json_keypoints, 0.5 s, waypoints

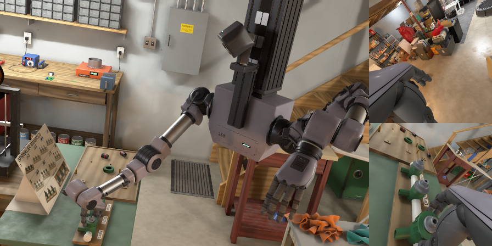R 481 -379 84, 0 0 -100, -99 -11 0, 54, tips 13 12 124, 24 81 125, 5 82 125, -12 42 56, -28 40 51. L 592 425 634, 0 0 -100, -100 0 0, 96, tips 15 12 123, 26 -105 124, 5 -106 125, -16 -106 122, -40 -102 103. Base. Camera 1479 728 1148, -76 -54 -36, -62 77 16
{"right": {"points": [481.4, -379.0, 203.7, 517.9, -375.0, 83.6, 444.3, -382.9, 83.8], "thumb": [13.0, 12.3, 124.0], "index": [23.6, 80.7, 125.4], "middle": [5.0, 81.8, 125.5], "ring": [-11.7, 42.5, 55.8], "little": [-27.8, 40.3, 50.7]}, "left": {"points": [592.1, 424.7, 753.7, 534.4, 424.6, 633.6, 650.4, 424.6, 633.9], "thumb": [15.0, 12.0, 123.1], "index": [25.9, -105.4, 124.4], "middle": [5.0, -106.2, 125.3], "ring": [-16.1, -106.4, 121.7], "little": [-39.7, -102.0, 103.2]}, "base": [0.0, 0.0, 0.000]}

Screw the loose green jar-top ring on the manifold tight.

{"right": {"points": [481.7, -378.6, 203.3, 525.9, -373.0, 83.3, 437.0, -382.8, 83.4], "thumb": [14.4, 5.0, 124.0], "index": [23.8, 88.4, 125.5], "middle": [5.0, 89.3, 125.3], "ring": [-11.7, 41.5, 60.8], "little": [-26.7, 37.1, 57.1]}, "left": {"points": [592.3, 425.0, 754.2, 534.4, 424.8, 634.1, 650.4, 424.8, 634.2]}, "base": [0.1, 0.4, 0.000]}
